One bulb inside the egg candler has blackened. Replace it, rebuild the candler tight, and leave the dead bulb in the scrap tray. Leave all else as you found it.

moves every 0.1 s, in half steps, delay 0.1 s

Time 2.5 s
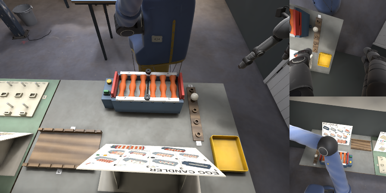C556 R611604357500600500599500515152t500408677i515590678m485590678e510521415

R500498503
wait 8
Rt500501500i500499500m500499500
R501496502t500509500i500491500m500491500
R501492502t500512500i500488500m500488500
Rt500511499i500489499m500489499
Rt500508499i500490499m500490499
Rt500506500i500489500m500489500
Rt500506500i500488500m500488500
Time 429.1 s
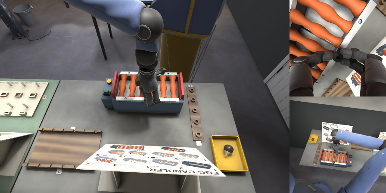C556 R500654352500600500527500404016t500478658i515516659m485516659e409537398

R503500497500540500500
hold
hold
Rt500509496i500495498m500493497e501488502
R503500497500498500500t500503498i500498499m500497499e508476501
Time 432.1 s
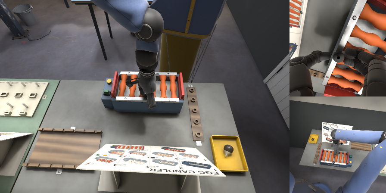C556 R501655351500600500455500589035t500470659i515528660m485528660e422510398

R501496502500406500500
R501498502500406500500e510482502
R501498502500406500500
R503496500500404500500e515478503
R503498503500404500500
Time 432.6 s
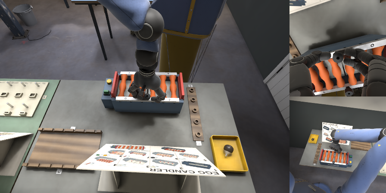C556 R500655351500600500402500519035t500470659i515528660m485528660e427504399

R504498502500406500500e515478503
R503498500500406500500
R501496502500406500500e517478501
R501496502502424499500
R503496500500462500500
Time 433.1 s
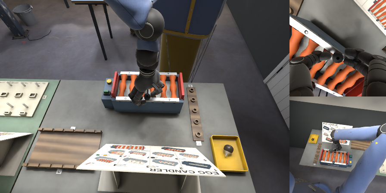C556 R500655352500600500424500435035t500470659i515528660m485528660e432497399

R501500502500490500500
hold
hold
Rt500506500i500496500m500495500
hold
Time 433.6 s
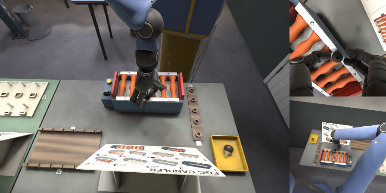C556 R500655352500600500431500428033t500472659i515527660m485527660e432497399

Rt500505500i500495500
Rt500498500i500496501m500495501
Ri500496501
Ri500495500m500495500
Ri500495500m500494500
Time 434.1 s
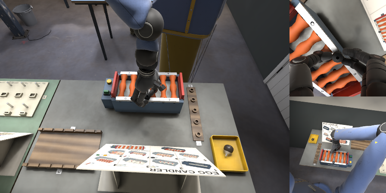C556 R500655352500600500431500428025t500473659i515520660m485519661e432497399

Ri500495500m500494500
Ri500495500m500499500
Ri500494500
R504498502t500504499i500499499m500497498
Rt500507497i500497497m500494497
Rt500511496i500494496m500491496
Ri500493496
R504496502500520500500i500492497m500491497
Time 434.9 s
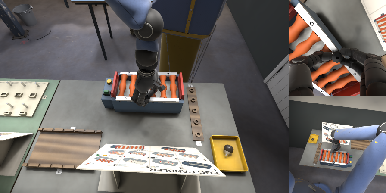C556 R500655352500600500431500428017t500476658i515515660m485516660e432498399

R504496502500558500500e486516499
R503496500500586500500t500510496i500492496m500489495
R504496502498598501500t500511495i500491495
R504498502498598501500t500512494i500490495m500488494e479528497
R506498500500596500500
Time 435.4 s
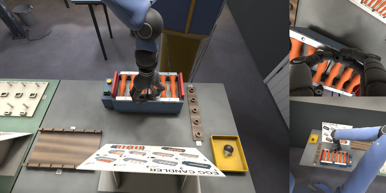C556 R500655352500600500400500495016t500477658i515514660m485516661e427503399

R506496500500594500500
R504496499500594500500e483524499
R504498499500594500500
R506496500498594501500
R504496499498594501500e485526497
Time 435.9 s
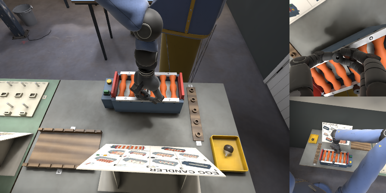C556 R500655352500600500434500575016t500477658i515515660m485516661e422510399

R504498499500594500500
R504496499500592500500e483528499
R504496499500592500500
R506498498500594500500e487526498
R504496499500594500500
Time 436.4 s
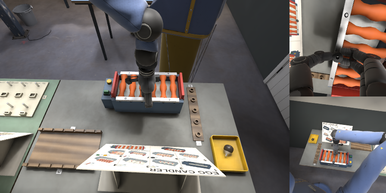C556 R500655352500600500517500599016t500477658i515515660m485516661e418516399

R504496499498594501500e490522498
R504498499501594502500
R506496498501594502500e492520497
R503496497500594500500
R503496497498594501500
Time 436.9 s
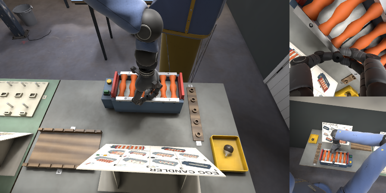C556 R500655352500600500588500548016t500477658i515515660m485516661e415522399

R503496497498594501500e489522499
R503498497500594500500
R503496497500592500500e492522499
R503496497500594500500
R503496497500594500500e490520501
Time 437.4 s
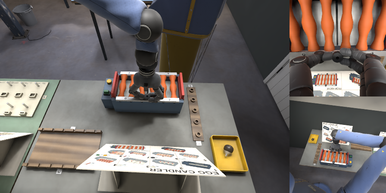C556 R500655352500600500592500461016t500477658i515514660m485515660e412528398

R502496499500594500500
R502496499501594502500
R502496499501594502500e492520499
R502496499500594500500
R503496500500590500500e493518501
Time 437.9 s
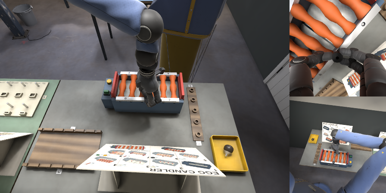C556 R500655352500600500528500404016t500476658i515514660m485515660e410534398

R503496500500562500500
hold
hold
Rt500510496i500493497m500490495
Rt500507497i500495498m500492496
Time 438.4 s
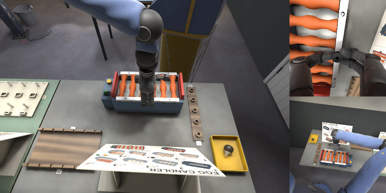C556 R500655352500600500501500400016t500476659i515514660m485515661e410535398

Rt500503498i500498499m500496498e501492502
Rt500500499i500500499m500501500e504482502
R503498500500496500500t500499500i500502500m500502500e507478502
R501498502500494500500t500498500i500503500m500503500e507478502
R501496502500488500500t500497500i500504500m500504500e504486502
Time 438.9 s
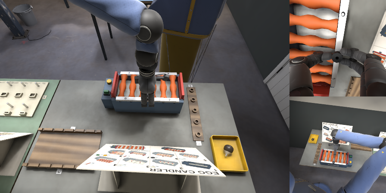C556 R500655352500600500504500400022t500473659i515517661m485518661e412529398

R503498500500480500500t500491500i500513499m500513499
R501500502500454500500t500493500m500510499
R501498502500422500500t500499500i500508500e503486503
R504496502500408500500t500503500
R504496502500406500500e507482502
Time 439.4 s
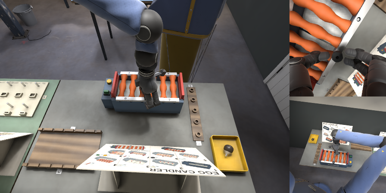C556 R501655352500600500562500422037t500469659i515528660m485528660e413526398

R501498502500408500500t500502500
R503498500500410500500
R501498502500410500500
R501496502500408500500
R504496502500406500500
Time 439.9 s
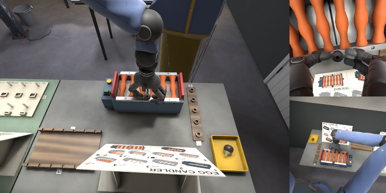C556 R500655352500600500599500489036t500470659i515528660m485528660e415522398

R504498502500406500500
R504498502500406500500e508484501
R501498502500406500500
R503496500498406501500e511478501
R501498502500404500500
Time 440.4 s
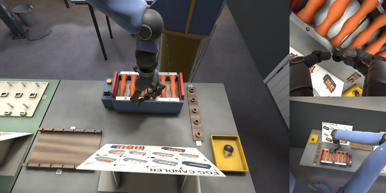C556 R500655351500600500569500572035t500470659i515528660m485528660e418516398

R501498502500404500500e510482502
R503498500500406500500
R504496502500406500500e514476501
R504496502500404500500
R501496502500404500500
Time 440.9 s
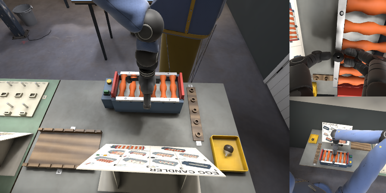C556 R500655351500600500485500599035t500470659i515528660m485528660e422510398

R501498502500406500500e510482502
R501498502500406500500
R504498502500404500500e513478502
R503498503500406500500
R501496502500406500500e515478503
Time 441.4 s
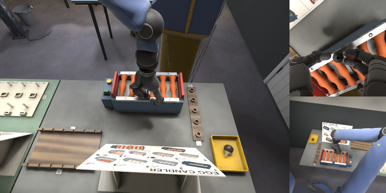C556 R500655352500600500408500540035t500470659i515528660m485528660e427504399

R501496502500406500500
R503498500500404500500e518480500
R503498500500404500500
R503496500500406500500e520478501
R503498503500406500500
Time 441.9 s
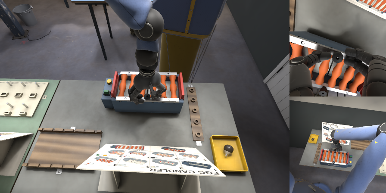C556 R500655351500600500409500460035t500470659i515528660m485528660e433496399

R501498502500418500500
R501496502500454500500
R503498500500486500500
R503498500
hold
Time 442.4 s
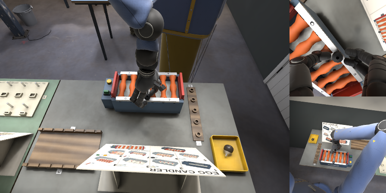C556 R500655351500600500431500428035t500470659i515528660m485528660e435494399

Rt500505500i500495500m500495500
hold
Ri500495500m500495500
Rt500499500i500495500m500495500
Rt500497500i500495500m500495500
Ri500495500m500495500
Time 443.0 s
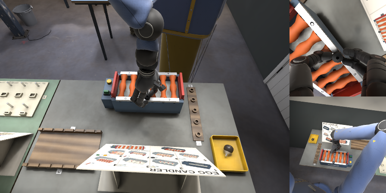C556 R500655352500600500431500428025t500473659i515521660m485521660e435494399

Ri500495500m500495500
Ri500495500m500495500
Ri500495500m500500501
Ri500495500m500501500
Rt500505499i500499499m500498499
Rt500509497i500496497m500494497
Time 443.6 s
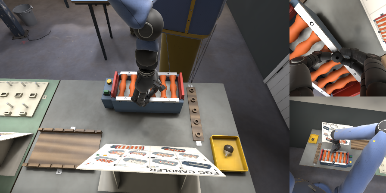C556 R500655351500600500431500428021t500473659i515515661m485518660e435494399

Rt500512495i500493495m500491496
hold
R504498502500512500500t500509497i500492497m500492497e485518497
R503496500500550500500t500508497e458544497
R501496502500584500500t500509496i500491496m500490496
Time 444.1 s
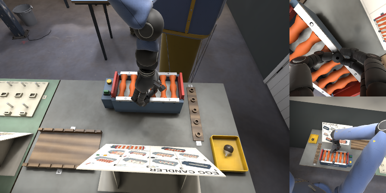C556 R500655352500600500420500440017t500476658i515514660m485517660e431498399

R501498502500596500500t500510495m500489495
R504498502500598500500t500512494i500490495
R504498502500596500500m500489495e482528497
R504498502500594500500
R506498500500594503500
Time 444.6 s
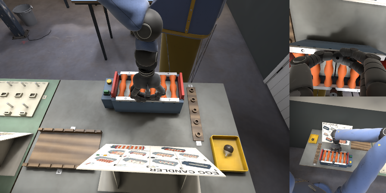C556 R500655352500600500404500528016t500477658i515514660m485516660e424506399

R506498500500592500500e485528497
R506498500500592500500
R504498502500594500500
R506498500498592501500e485526497
R504498499498592501500
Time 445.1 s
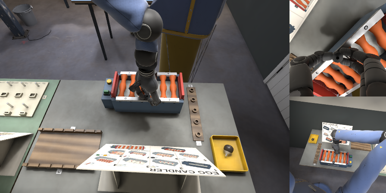C556 R500655352501600500454500589016t500477658i515514660m485516660e420513399

R506498500500594500500e487524498
R504498499500594500500
R506498498501592502500
R506496498500592500500e490524498
R506498498498592501500
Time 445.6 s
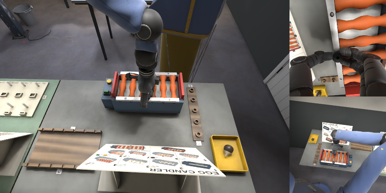C556 R500655352500600500540500592016t500477658i515514660m485516660e416519399

R506498498498594501500
R503496497500594500500e489524499
R503498497500590500500e496516498
R503498497500588500500e500502500
R503496497500586500500
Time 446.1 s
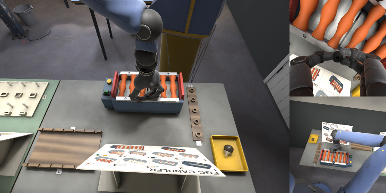C556 R500655352500600500596500527016t500477658i515514660m485516660e414523398

R503496497501588502500e497514497
R503498497501592502500
R503498497500594500500e492522499
R503496497500594500500
R502496499500592500500
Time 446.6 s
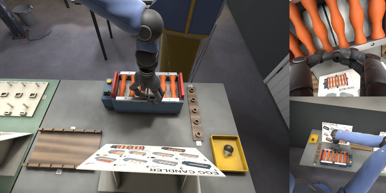C556 R501655352500600500583500444016t500477658i515514660m485516660e412528398

R502498499500592500500e490522501
R502498499501594502500
R502496499500594503500
R502496499498574501500e493516501
R503498500500538500500
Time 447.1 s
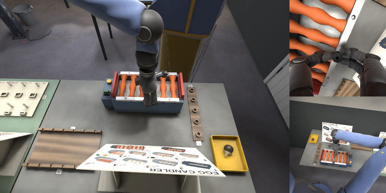C556 R500655352500600500505500400016t500476658i515514660m485515660e411533398

hold
Rt500511495i500492496m500490495
Rt500508496i500494497m500492496
Rt500505498i500496499m500495498
R503496500500498500500t500501500i500499500m500499500
R501496502500496500500t500499500i500501500m500501500
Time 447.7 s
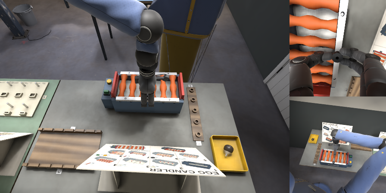C556 R500655352500600500500500400017t500476659i515514661m485516660e411533398

R501498502500496500500t500498499i500503499m500503499
R501498502500492500500t500497499i500504499m500504499
R503498500500484500500t500494501i500510500m500509500
R503498500500464500500t500493500i500514499m500511500
R503498503500434500500t500498500i500509500m500507500e504486502
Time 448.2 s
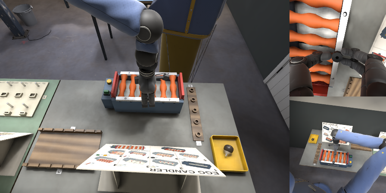C556 R500655351500600500512500401030t500470659i515522660m485523660e411533398

R503498503500412500500t500501500
R503496500500406500500t500503500e503482503
R503496500500406500500
R501498502500404500500e507482502
R501498502500404500500
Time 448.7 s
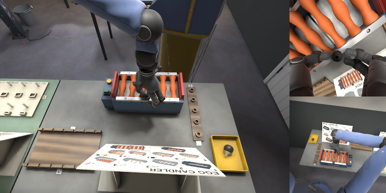C556 R500655352500600500587500451035t500470659i515528660m485528660e413527398

R503496500500406500500
R503498503500406500500e508482501
R503498503500406500500
R503496500500404500500e508480501
R503498500500404500500
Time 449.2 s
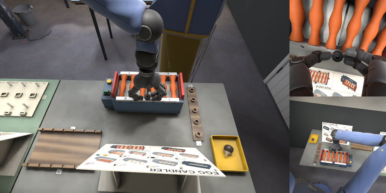C556 R500655352500600500592500539035t500471659i515528660m485528660e416521398

R503498500500406500500e511480501
R501498502500406500500
R503496500500404500500
R503498503500404500500e510480502
R503498503499406498500
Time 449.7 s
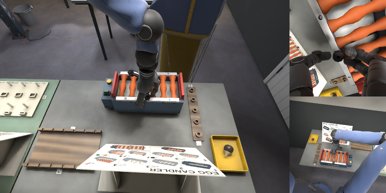C556 R500655352500600500524500597035t500471659i515528660m485528660e419515398

R501496502500406500500e510478502
R503496500500406500500
R503498500500406500500e514478501
R501498502500404500500
R503496503500404500500
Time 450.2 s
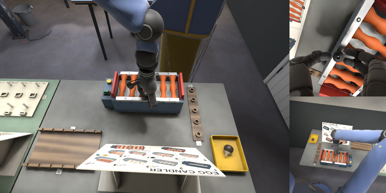C556 R500655351500600500446500584035t500471659i515528660m485528660e424508399

R504496502500406500500e514480501
R503498500500406500500
R503498500500404500500e514480501
R501498502500404500500e515476503
R503496503500406500500
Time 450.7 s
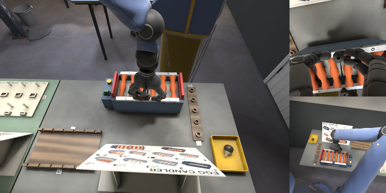C556 R500655351500600500400500508035t500471659i515528660m485528660e429501399

R503498503500406500500e517480501
R501498502500406500500
R503496500500412500500e517480501
R503498500500446500500
R503498500500482500500
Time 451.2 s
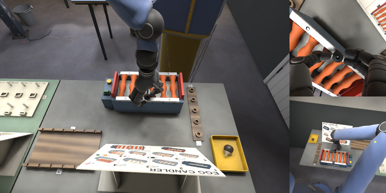C556 R501655352500600500429500430035t500471659i515528660m485528660e434495399

hold
hold
Rt500504500i500496500m500496500
R503496500500500500500t500505500i500495500m500495500
Ri500495500m500495500
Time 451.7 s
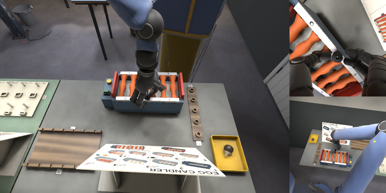C556 R500655352500600500431500428031t500473659i515526660m485526660e434495399

Rt500503500i500495500m500495500
Rt500498500i500495500m500495500
Ri500495500m500495500
Ri500495500m500495500
Ri500495500m500495500
